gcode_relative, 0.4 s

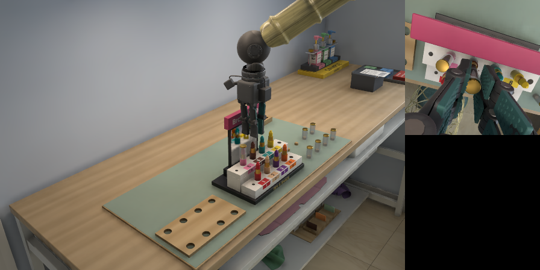R 684 -131 1038, 0 0 -100, 0 -100 0, 16. Base. Camera 82 685 1519, 63 -64 -44, -73 -68 -5

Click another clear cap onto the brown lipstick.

G91 G1 X-0.7 Y0.6 Z-22.2 A0.0 B-0.5 C0.0 S0.0
